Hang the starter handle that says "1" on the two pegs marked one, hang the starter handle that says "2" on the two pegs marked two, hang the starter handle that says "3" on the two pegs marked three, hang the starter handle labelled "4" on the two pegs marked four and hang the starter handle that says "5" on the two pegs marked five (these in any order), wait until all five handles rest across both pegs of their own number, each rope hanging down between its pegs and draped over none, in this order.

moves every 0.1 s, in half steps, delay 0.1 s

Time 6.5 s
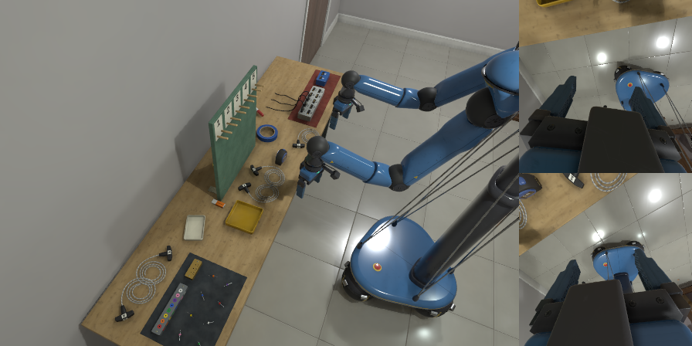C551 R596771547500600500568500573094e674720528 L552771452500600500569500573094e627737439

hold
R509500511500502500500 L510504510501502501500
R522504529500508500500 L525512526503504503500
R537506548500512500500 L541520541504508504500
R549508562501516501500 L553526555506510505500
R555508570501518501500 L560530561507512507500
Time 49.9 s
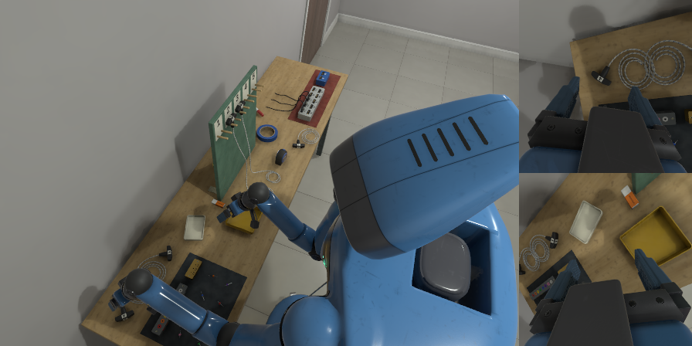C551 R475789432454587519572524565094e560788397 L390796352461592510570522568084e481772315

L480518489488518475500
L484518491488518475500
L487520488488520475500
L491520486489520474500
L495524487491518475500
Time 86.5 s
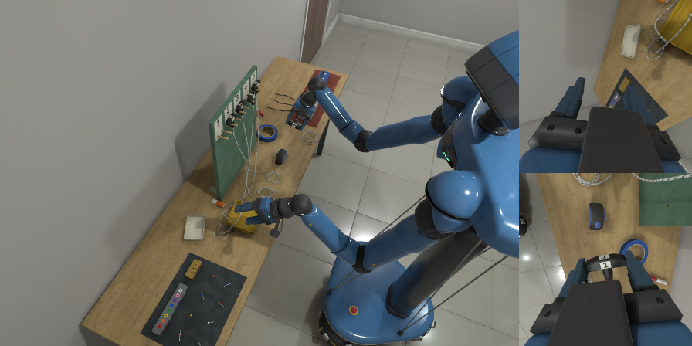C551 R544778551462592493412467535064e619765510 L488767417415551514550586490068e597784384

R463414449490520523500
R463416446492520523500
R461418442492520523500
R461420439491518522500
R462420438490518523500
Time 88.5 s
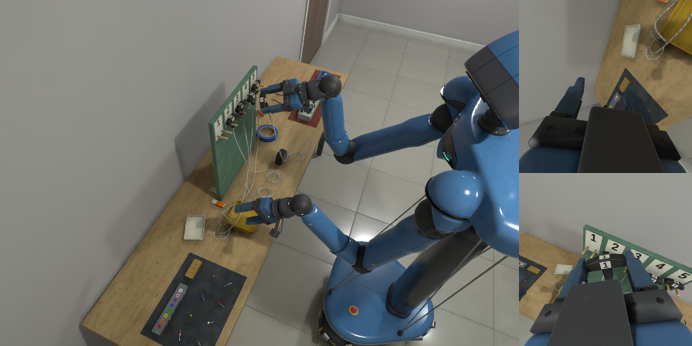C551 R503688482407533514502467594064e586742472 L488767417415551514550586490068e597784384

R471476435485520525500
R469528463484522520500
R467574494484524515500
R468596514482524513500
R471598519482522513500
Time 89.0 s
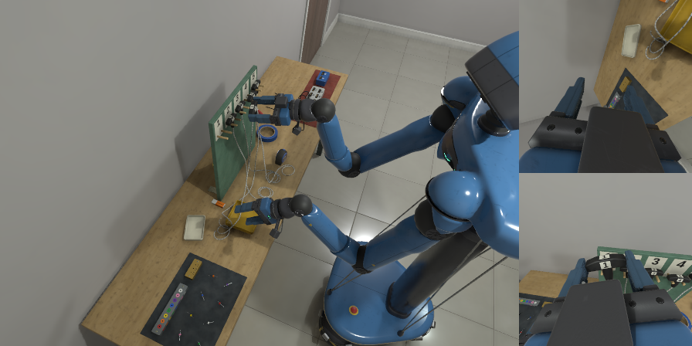C551 R494694472407520530527485595064e593751461 L488767417415551514550586490068e597784384

R475594518486518512500
R479586514490514510500
R483572512493508507500
R486556509496504504500
R492532506
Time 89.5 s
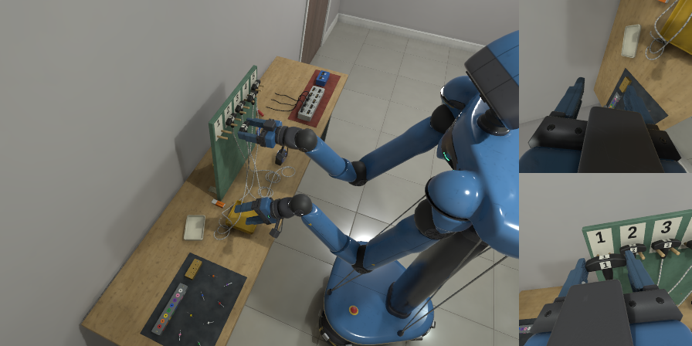C551 R487717476410515540540498592064e601761462 L488767417415551514550586490068e597784384

hold
hold
hold
hold
hold
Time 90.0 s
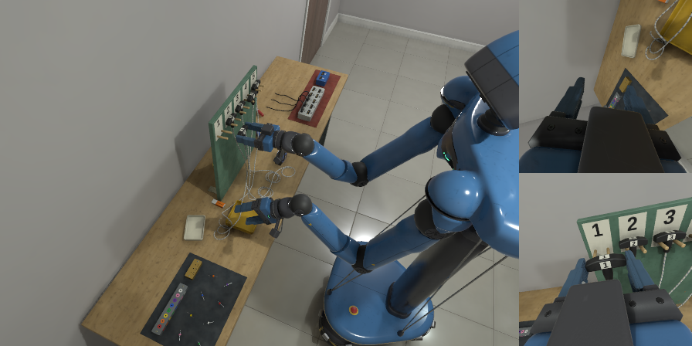C551 R487720476410515540540499591064e601761462 L488767417415551514550586490068e597784384

hold
hold
hold
hold
R479502497499498501500
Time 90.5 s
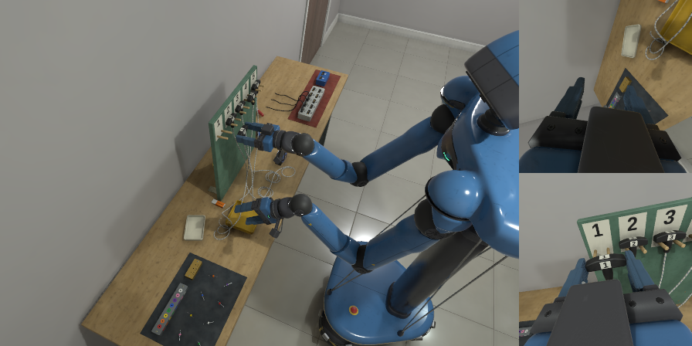C551 R487720476410515540540499591064e601761462 L488767417415551514550586490068e597784384

R456506497
R451508506
R458508513499500501500
R467506515
R474504514
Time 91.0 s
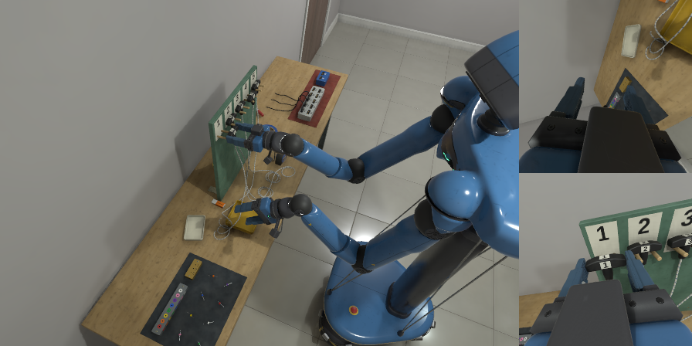C551 R476722478409514540540500592064e596755463 L487767417415551514550586490068e597784384

R481504509
R486508506
R492508503
R496508502500500500514
R500506500500500500504
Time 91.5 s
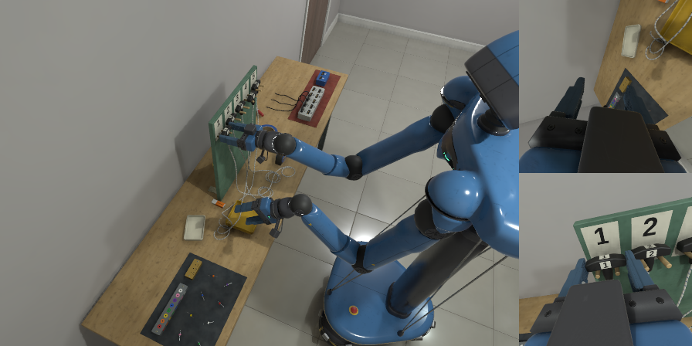C551 R471724480409514539540500592064e594753464 L488767417415551514550586490068e597784384

hold
hold
R500498500
hold
hold
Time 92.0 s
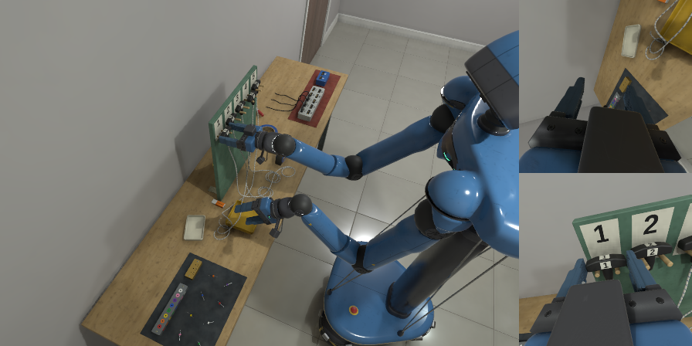C551 R471724480409514539540500592068e594754464 L488767417415551514550586490068e597784384

hold
hold
hold
hold
hold
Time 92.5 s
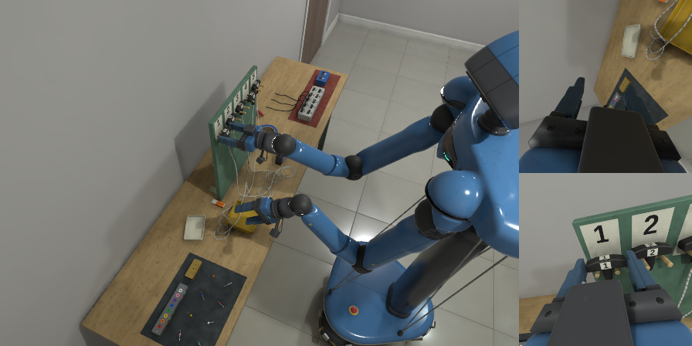C551 R471724480409514539540500592068e594754464 L488767417415551514550586490068e597784384

R513498495
R526496489
R538494483
R544492479
R554490474
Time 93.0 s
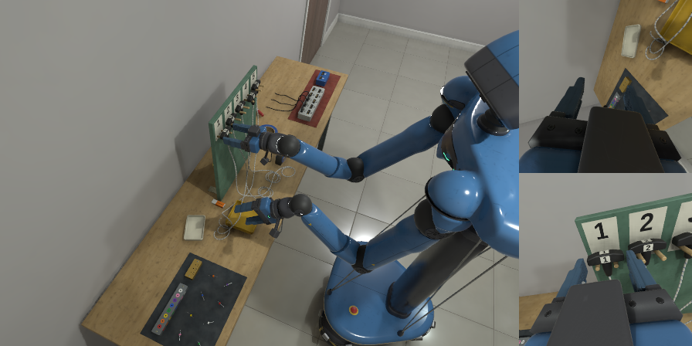C551 R477723477409514539540500592068e599758462 L488767417415551514550586490068e597784384

R567488469501500501513
R572488466
R571488468500500500526
R563490474
R547492481
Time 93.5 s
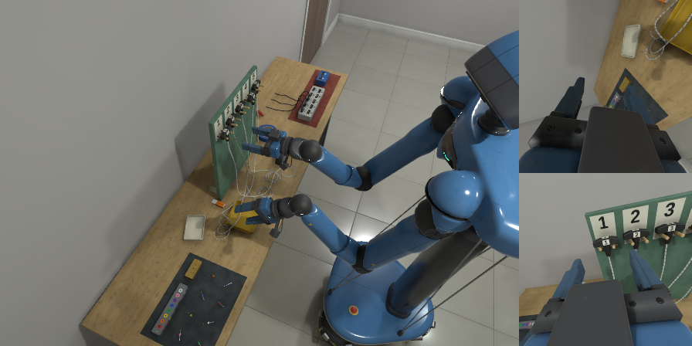C551 R496720469409514539539500592092e608767458 L488767417415551514550586490068e597784384

R525496491
hold
hold
hold
hold
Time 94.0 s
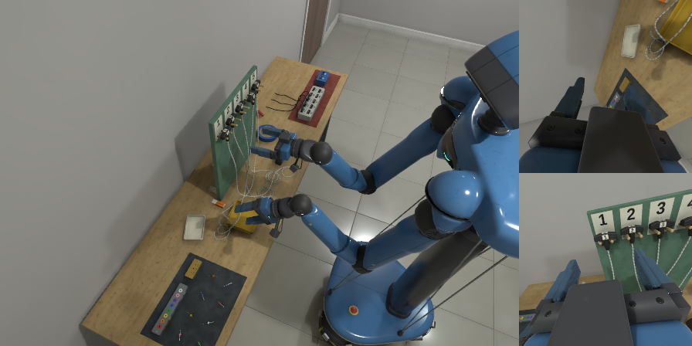C551 R501720467409514539539500592094e610768458 L488767417415551514550586490068e597784384

hold
hold
hold
hold
hold
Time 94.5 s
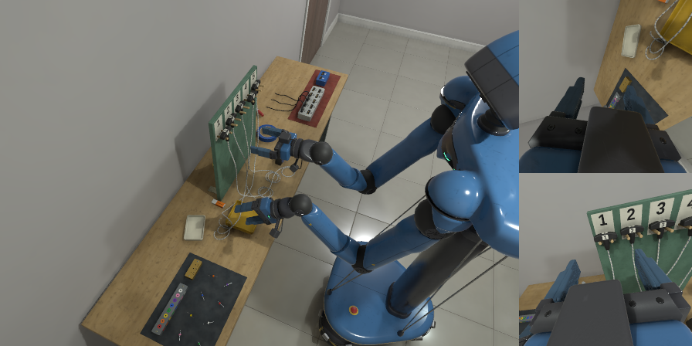C551 R501720467409514539539500592094e610768458 L488767417415551514550586490068e597784384

hold
hold
hold
hold
hold
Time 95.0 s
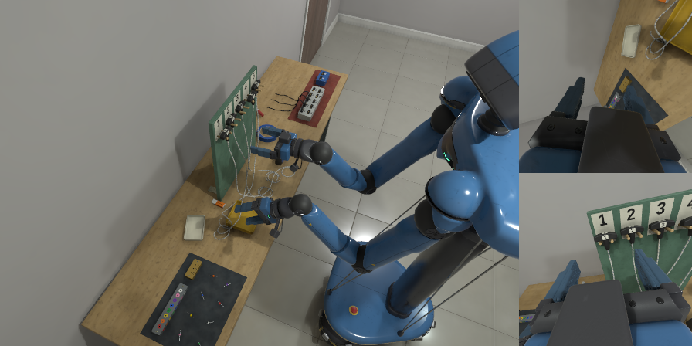C551 R501720467409514539539500592094e610768458 L488767417415551514550586490068e597784384

hold
hold
hold
hold
hold
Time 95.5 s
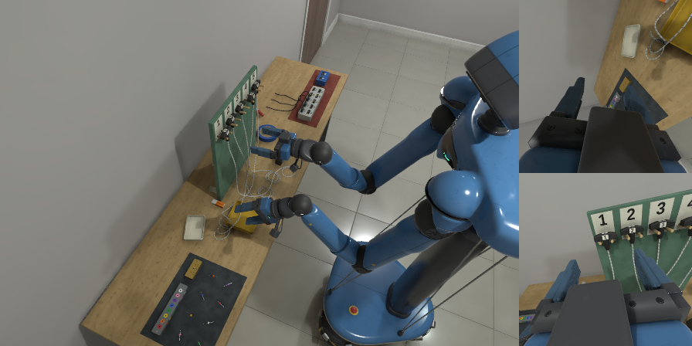C551 R501720467409514539539500592094e610768458 L488767417415551514550586490068e597784384

hold
hold
hold
hold
hold
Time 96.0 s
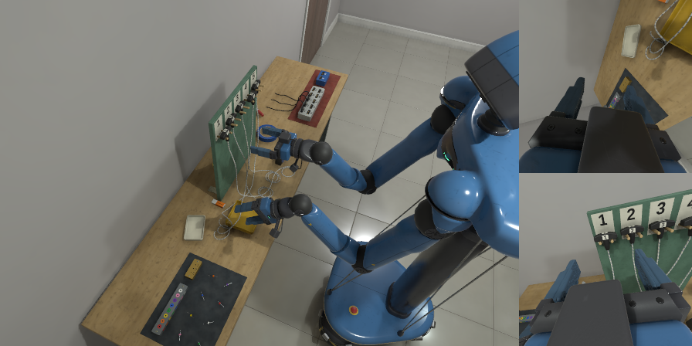C551 R501720467409514539539500592094e610768458 L488767417415551514550586490068e597784384

hold
hold
hold
hold
hold
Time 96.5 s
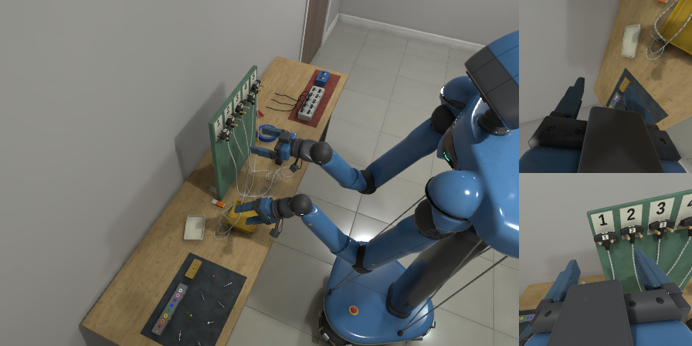C551 R501720467409514539539500592094e610768458 L488767417415551514550586490068e597784384

done
